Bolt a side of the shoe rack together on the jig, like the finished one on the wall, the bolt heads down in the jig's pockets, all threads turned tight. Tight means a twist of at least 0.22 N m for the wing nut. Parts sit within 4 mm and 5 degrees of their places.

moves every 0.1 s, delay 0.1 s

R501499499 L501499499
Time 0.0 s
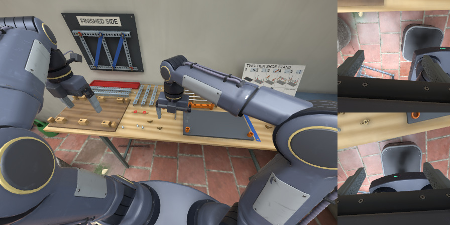C547 R503597330500600500598500480110e555536272 L419574325500600500598500480110e451530254

R501498499 L501497499
R500493499e500494500 L500493498e500494500
R500487499e500487500 L500487498e501487500
R500481498e500481500 L501481498e501481500
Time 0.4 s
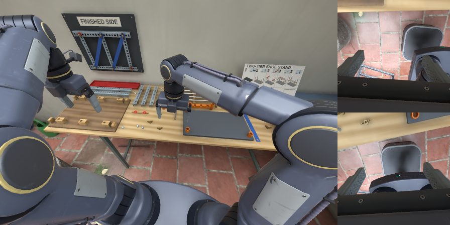C547 R503596330500600500598500480110e555536272 L419574324500600500598500480110e451530255

R501477498e500479499 L501476499e499479500
R501473499e500479499 L501474499e498479500
R500475499e500479500 L500476499e499479500
R500477498e500479500 L500477499e500479500
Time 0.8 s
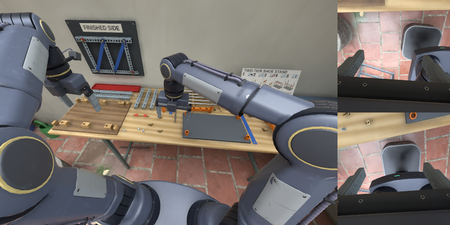C547 R503595330500600500598500480110e555537272 L419573324500600500598500480110e451531255

R501480499e500479500 L500479499e500479500
R501480499e500479500 L501479498e501479499
R501479499e500479500 L501479498e501479499
R501478498e500479500 L501478498e500479500
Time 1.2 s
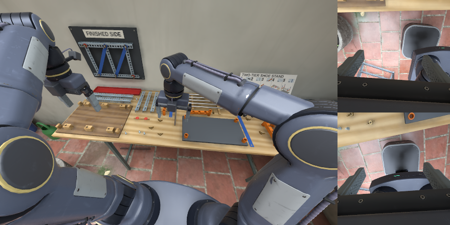C547 R503595330500600500598500480110e555537272 L419573324500600500598500480110e451531255

R500478498e500479500 L501478499e500479500
R500479498e500479500 L500479499e500479500
R501478499e500479500 L500478499e500479500
R501479499e500479500 L500478498e500479500
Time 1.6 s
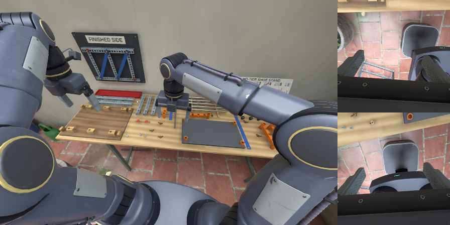C547 R503595330500600500598500480110e555537272 L419573325500600500598500480110e451531255

R501479499e500479500 L501478498e500479499
R500478498e500478500 L501478498e500478499
R500480498e500478500 L501480498e501478499
R501485499e501480500 L501485499e502479499
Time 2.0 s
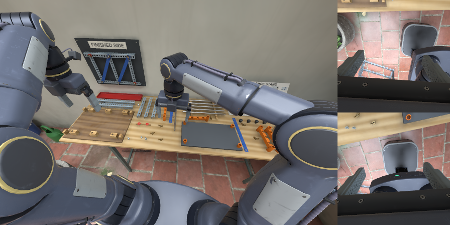C547 R503595330500600500598500480110e555537272 L419573324500600500598500480110e451531255

R501491499e501486500 L501491499e502486500
hold
hold
L500498498
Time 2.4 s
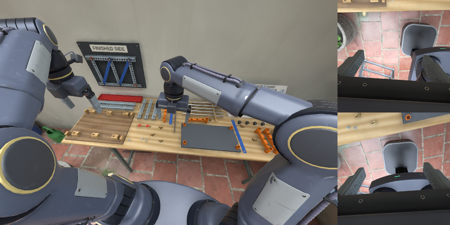C547 R503597330500600500598500480110e555536272 L419575325500600500598500480110e451530254

hold
hold
R516504497500502500460 L505511509500500500460
R533511496500505500460 L510524520500500500460
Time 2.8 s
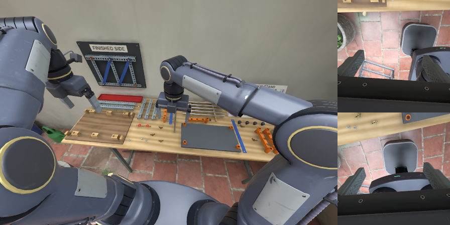C547 R503597330500600500598500480110e555536272 L419575325500600500598500480110e451530255

R549517495500506500460 L515536530500500500460
R557521494500505500460 L517543536501500500460
R556521493500505500460 L516543535501500500460
R553519493500505500460 L515541533501500500460
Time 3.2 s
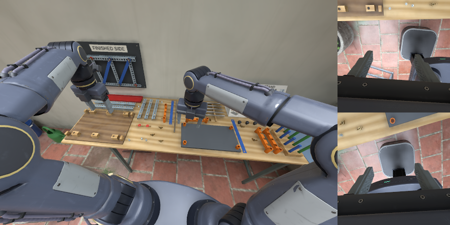C547 R524605328500600500596500472070e565534265 L425591339500600499598500480071e440531260

R553519494500504500460 L515540534501500500460e422532539
R557521494500504500472 L517544538501500500463
R563523493500505500500 L520549542
R564524493500506499500 L520549541
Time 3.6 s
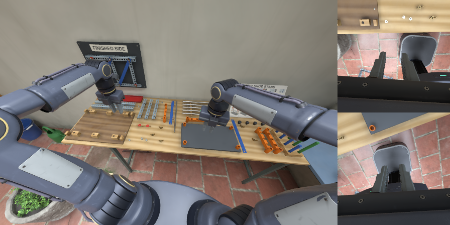C547 R548614326499600500594500465021e574534256 L432610354500600499598500480022e411543277

R565524493500506499500 L520549541
R563523493500505500500 L518548540
R563523492500505500500 L518549541e500539551
R564524492500506499500 L517550541e505542550
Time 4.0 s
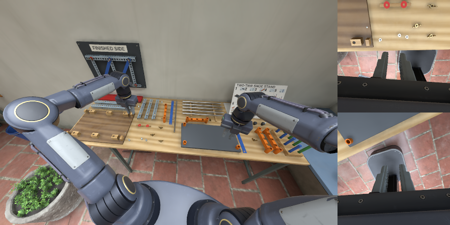C547 R575625323499600500591500458021e579535251 L441631372500600499598500480020e404559301

R563523494501506499500 L516548540
R563523494501505500500 L516546539501500500500
R565524493500505500500 L515542535
R564524493500506499500 L511533528
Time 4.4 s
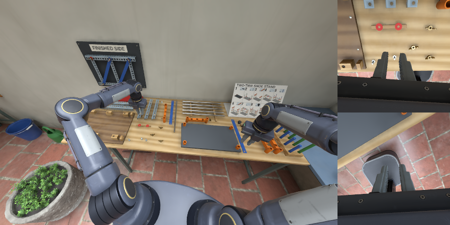C547 R602635320499600500587501451021e583537254 L449652389500600499598500480020e408576321

R563524493500506499500 L505520518
R563523493500506500500 L501508508
R562523493500505500500
R563524493501505499500
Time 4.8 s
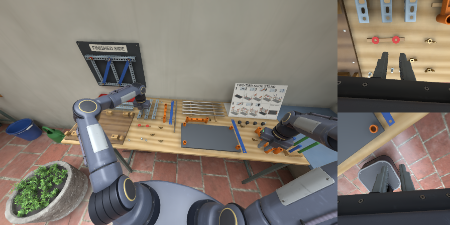C547 R629646317499600500582501443021e590543263 L451660396500600500598500480020e414584328

R562524494501505499500
R561523494500506499500
R553520495500506499500
R541515496500505500500
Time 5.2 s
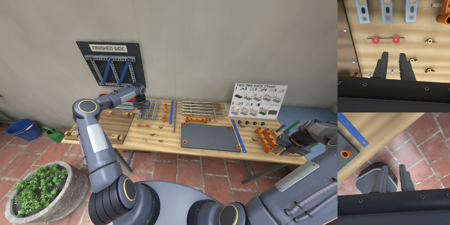C547 R652655315499600500578500438021e602555271 L451660396500600500598500480020e413584328

R527509497501504500500
R512504499
hold
R498498500500500499500
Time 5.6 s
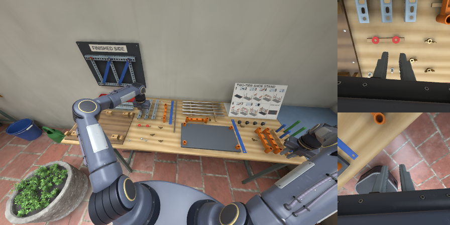C547 R665660314499600500575501433021e609563274 L451660396500600500598500480020e413584328

hold
hold
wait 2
R499498499 L499498498
hold
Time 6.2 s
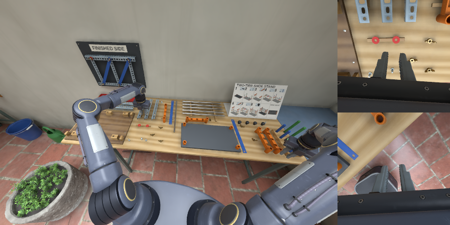C547 R665660314500600500575500433021e609563274 L451660396500600500598500480020e413584328

hold
hold
hold
B505497501
B514492503
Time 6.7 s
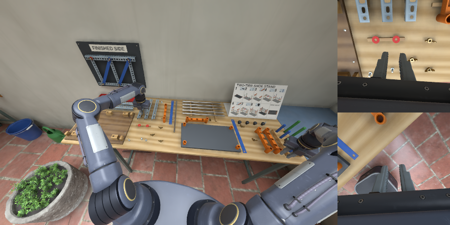C547 R665659314500600500575500433021e609562274 L451659395500600500598500480020e413583328

B524486505
B533481507
B541477508
B549473510
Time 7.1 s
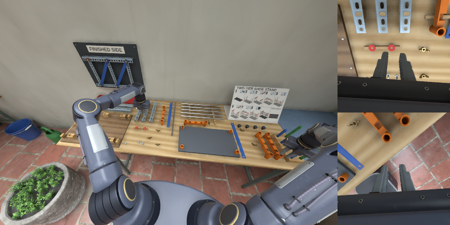C547 R665660315500600500575500433021e609563275 L451659396500600500598500480020e414584329

B554470511
B556469512
B557468512
B557468512
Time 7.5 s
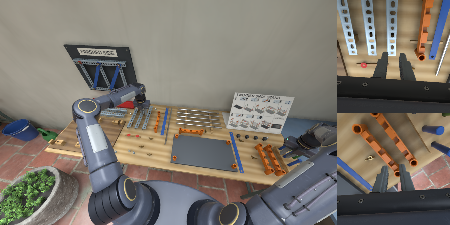C547 R665660314500600500575500433021e606563271 L450659395500600500598500480020e411584326

L498499498 B557468511
B553471510
B547474510
B540478509
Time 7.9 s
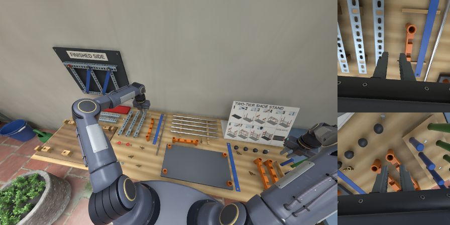C547 R664660314500600500575500433021e606562271 L450659395500600500598500480020e411583326

B530482506
B522487504
B512493502
hold
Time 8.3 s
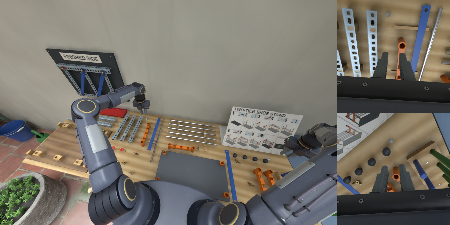C547 R664660314500600500575500433021e608562273 L450659395500600500598500480020e412583327

hold
hold
hold
hold
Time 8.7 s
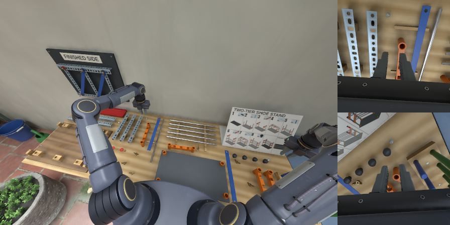C547 R665659314500600500575500433021e609562274 L450659395500600500598500480020e413583328

hold
hold
R503509505500506500500 L499503505500523500500
R507519511500513500500 L498506511500546500500
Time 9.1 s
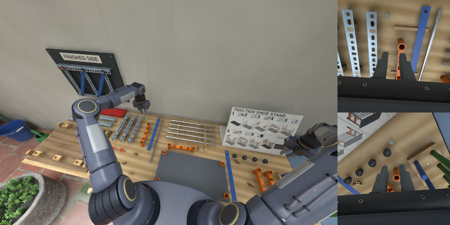C547 R665660314500600500574500433021e609562274 L450659396500600500597500476020e413583328

R509528514500516500500 L498510516500555500500e505522511
R509532513500515500500 L497511518500557500500e507526513
R506531508500510500500 L497514521500557500500
R502524503500506499500 L497516523501556500500
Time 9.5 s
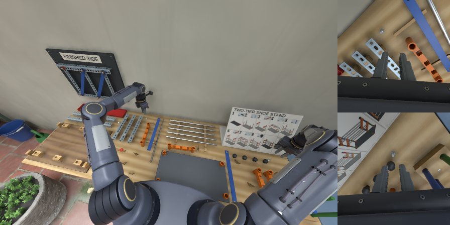C547 R669673320499600500558500419021e612573281 L449664403500600500550500413020e415592332

R500513499 L497519521501557500500
L497520517500556500500
R499499499 L498521510500542500500e512523508
L499521504501528500500
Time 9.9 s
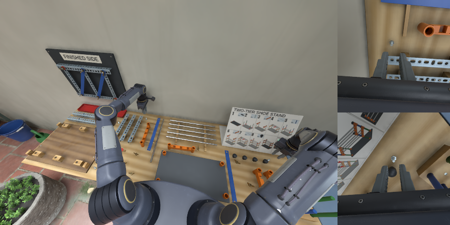C547 R669678320500600500555500416021e614577283 L449672411500600499473499404020e422602338

L499514501501514500500
hold
L500499499
L499499499500500500500
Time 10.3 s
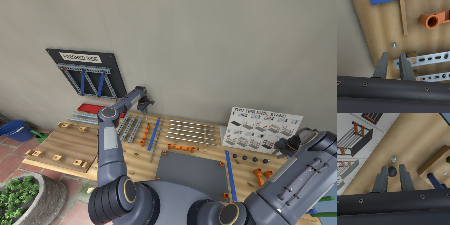C547 R669677320500600500555500417021e613577283 L448677412500600500456500410020e423606339

L499499499
hold
R499501499 L500502498
R499511499 L500514498
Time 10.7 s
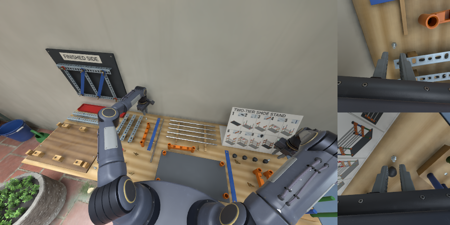C547 R669677320500600500555500417021e613577283 L448677412500600500455500410020e423606339

R499522499 L501526497
R499529499 L501528498
R499528499501500501500 L500520498
R499523499 L499517499
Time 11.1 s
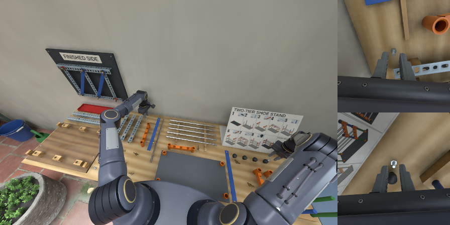C547 R669687320500600500555500417021e615582284 L449687412500600500456500410020e424610339

R500515499500500500479 L499515499
R499507499 L499512499
R499502499 L499509499
hold
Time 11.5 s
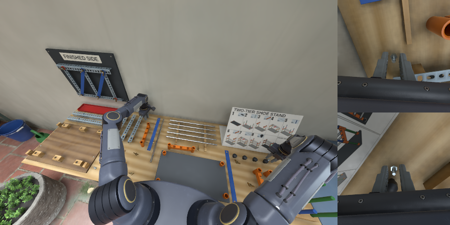C547 R669693320499600500555500417021e617587285 L449693412500600500456500410020e424614340

hold
L500499499500500500479
L500500499
hold
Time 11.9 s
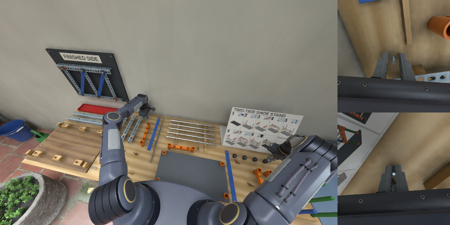C547 R669693320499600500555500417006e617587285 L449694412500600500456500410020e425615340

hold
hold
hold
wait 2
R500484499 L499483499e497495498
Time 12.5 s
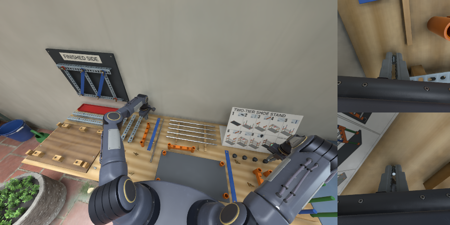C547 R668693320499600500555500417006e617587285 L449694412500600500456500410006e425615340

R499466499 L499465498501499500500
R497449500501498500500 L499448496500494500500
R493442501500495500500 L501441492500487500500
R482442505500493500500 L506440480500480500500
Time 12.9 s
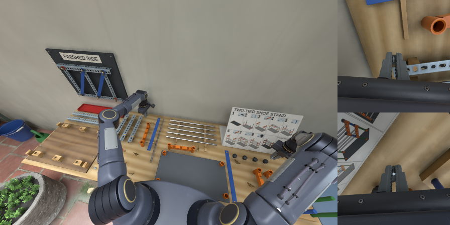C547 R668681320500600500556501417006e614578283 L449681411500600500459500409006e422608338

R469450509500492500500 L509449466499475499500e478461481
R453467514500491500500 L512467451499473499500e472466476
R443485518499491500500 L515486440499472500500e473469474
R439496520499491500500 L517497435499472500500e478471474
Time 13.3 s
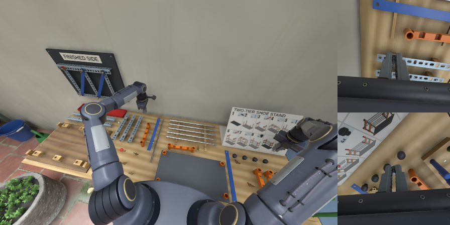C547 R656661325500600501565501424006e605562280 L453660398500600501492501400006e413590331

R439499521500490500500 L519499434499472499500e484472475
R437499520500490501500 L519500432499472499500e489471476
R438499519500491501500 L518500433499473499500e494471477
R437499520500491501500 L518500434499472499500e499472479
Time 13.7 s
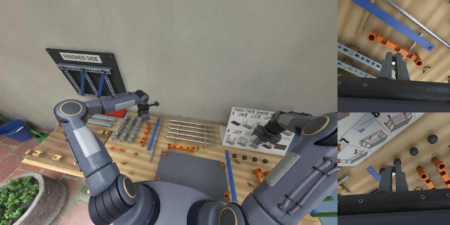C547 R630660334500600500575500434006e594554281 L460660371500600500532500405006e406577320

R438500520500491500500 L517501439499472499500e503475482
R439499520500491500500 L515500450500473499500e506479486
R439499520501490500500 L511500462500475500500e507483490
R439499520501490501500 L506500478499484500500
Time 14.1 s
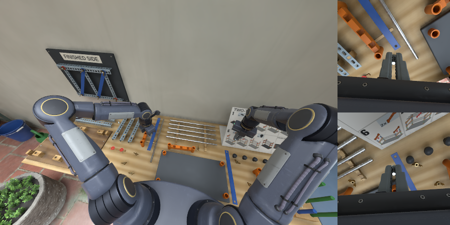C547 R603660343500600499584500445006e584551286 L467660346500600500567500426006e406565311

R439499520500491501500 L502500492499494499500
R437500521500491500500
R438499520500491500500
R438499519500490500500
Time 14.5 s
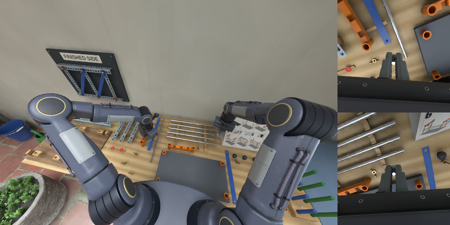C547 R577660352500600500591500457006e573551291 L468660340501600500577499437006e407563309

R440499519500491500500 L501499499
R439499520500491501500
R438499520501490501500
R440499519501490500500
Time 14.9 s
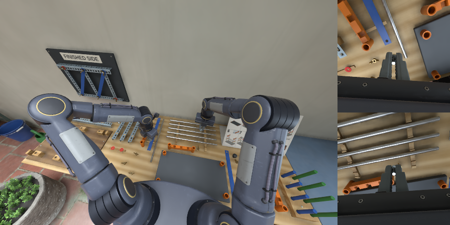C547 R554660359500600499595500469006e561554299 L469660341501600500577499436006e408563309

R443499518500491500500
R453499515500491501500
R467500510501491501500
R482499505
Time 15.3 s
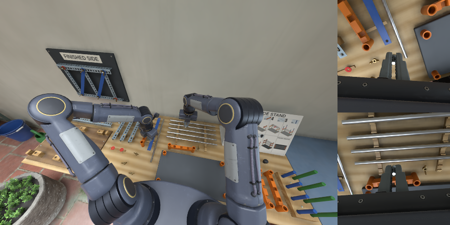C547 R527660369500600499599500484006e549560305 L469660340501600500577499436006e408563309

R494499501500498500500
hold
hold
hold
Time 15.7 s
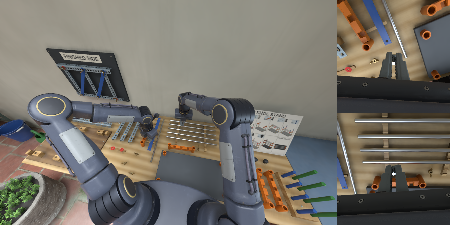C547 R522659370500600500599500489006e546562306 L469660340501600500577499436006e408563309

hold
R502499498 L501499499
R503500498 L502499499
hold
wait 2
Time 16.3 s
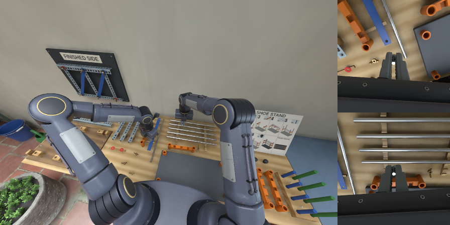C547 R523660370500600499599500489006e547562306 L469660341501600500577499436006e408563310

hold
B499503500
B498508500
B497515500
B496521500
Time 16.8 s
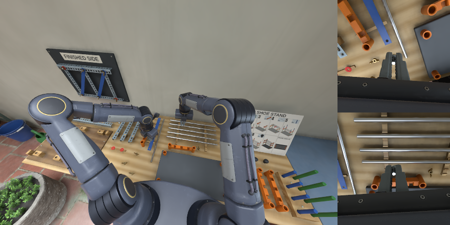C547 R523660370499600499599501489006e546562306 L469660340501600500577499436006e407563310

B494526500
R500499499 B493532501
B492538501
B491543500
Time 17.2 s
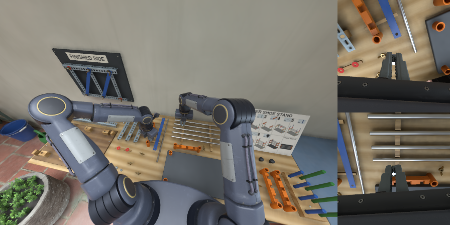C547 R523660370499600499599500489006e546562306 L469660340501600500577499436006e407563310

B490547500
B489552501
B488555501
B487559500
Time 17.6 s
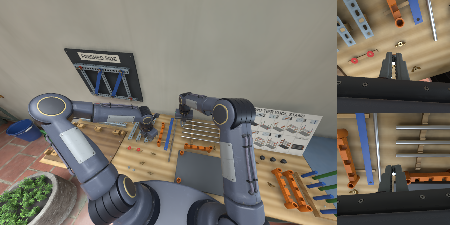C547 R523660370499600499599500489006e546562306 L469660340501600500577499436006e408563310

B486564500
B486567501
B485569501
B485570501
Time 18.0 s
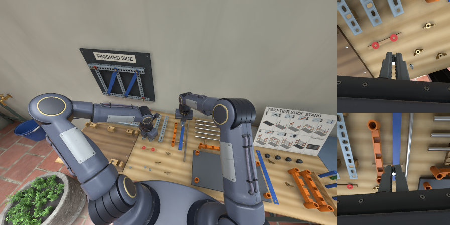C547 R523660370499600499599500489006e546562306 L469660341501600500577499436006e407563310

B485571501
B484573501
B484572501
B484573501
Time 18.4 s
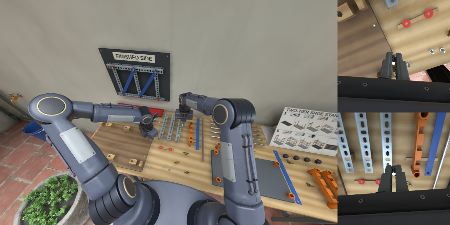C547 R523660370500600499599500489006e547562306 L469660340501600500577499436006e408563309

B485572501
B485572500
B485569500
B485568501
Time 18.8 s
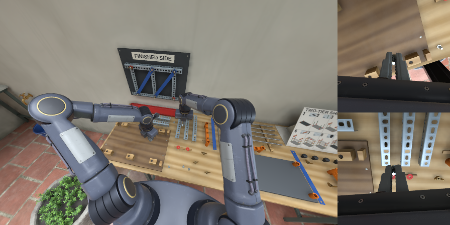C547 R523660370500600499599500489006e547562306 L469660341501600500577499436006e408563310

B486566501
B487562501
B487559500
B488555500
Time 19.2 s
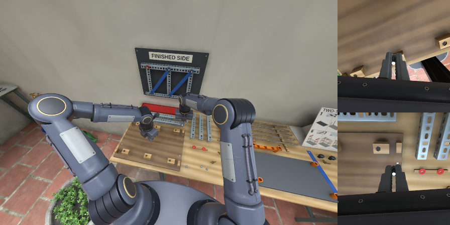C547 R523660370500600499599500489006e547562306 L469660341501600500577499436006e408563310

B489550501
B491545501
B492540501
B493535500
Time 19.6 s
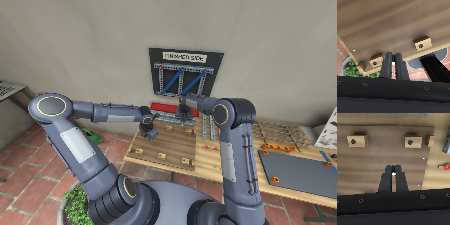C547 R523660370500600499599500489006e547562306 L469660341501600500577499436006e409563310

B493529500
B495523500
B496517500
B498511500
